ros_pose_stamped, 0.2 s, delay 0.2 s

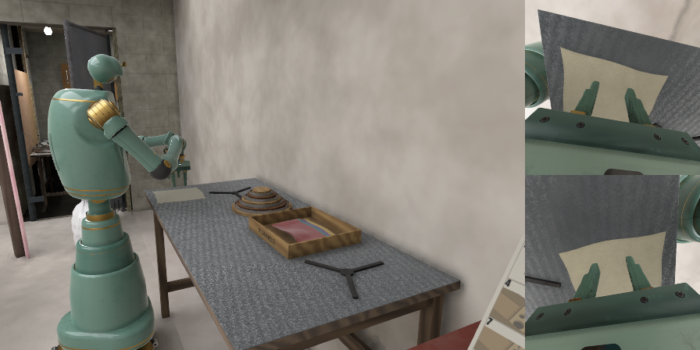R 387 -16 87, 0 -1 -100, -100 6 0, 45. L 399 186 89, 0 0 -100, 100 -5 0, 45. Base. Camera -20 -1859 540, 42 88 -22, 90 -43 -1
right_pose: {position: {x: 0.3875, y: -0.0156, z: 0.0874}, orientation: {x: 0.687, y: -0.727, z: 0.002, w: 0.002}}
right_gripper: {position: 0.0453}
left_pose: {position: {x: 0.3993, y: 0.1858, z: 0.0894}, orientation: {x: -0.724, y: -0.689, z: -0.002, w: 0.000}}
left_gripper: {position: 0.0452}
base: {forward: 0.0000, left: 0.0000, turn_left: 0.000}

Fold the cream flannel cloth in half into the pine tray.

right_pose: {position: {x: 0.3928, y: -0.0141, z: 0.0594}, orientation: {x: 0.684, y: -0.730, z: 0.002, w: 0.003}}
left_pose: {position: {x: 0.4054, y: 0.1848, z: 0.0608}, orientation: {x: -0.728, y: -0.686, z: -0.002, w: 0.001}}
base: {forward: 0.0000, left: -0.0001, turn_left: 0.000}
